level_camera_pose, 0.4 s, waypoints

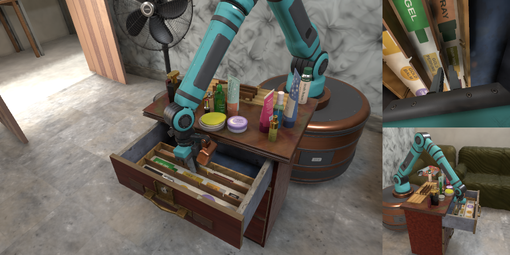R -42 667 655, 16 99 -7, 56 -2 83, 14. Camera 1152, -5 59 80, 100 8 0
R490667414516599493556498583014

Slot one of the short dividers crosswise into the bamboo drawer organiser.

R490636414515598491563497577014
